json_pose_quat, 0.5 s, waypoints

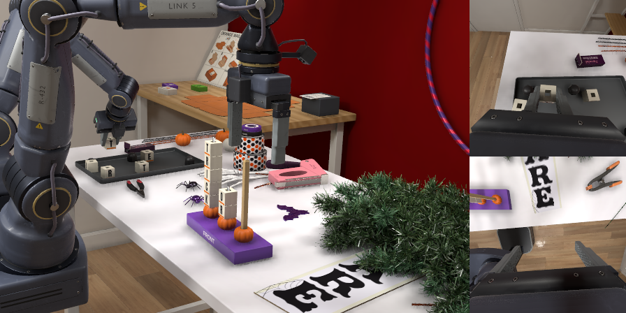R 321 -500 303, 0 0 -100, 0 -100 0, 110. L 448 427 83, 6 64 -77, 100 -9 0, 29. Base. Camera -254 -1316 571, 53 80 -27, 84 -54 3
{"right": {"position": [0.321, -0.500, 0.303], "rotation": [0.000, 1.000, 0.000, -0.001], "gripper": 0.110}, "left": {"position": [0.448, 0.427, 0.083], "rotation": [0.229, -0.693, -0.635, -0.253], "gripper": 0.029}, "base": [0.000, 0.000, 0.000]}

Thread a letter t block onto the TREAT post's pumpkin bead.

{"right": {"rotation": [0.000, 1.000, 0.000, 0.000]}, "left": {"position": [0.455, 0.319, 0.131], "rotation": [0.181, -0.794, -0.503, -0.290], "gripper": 0.023}}
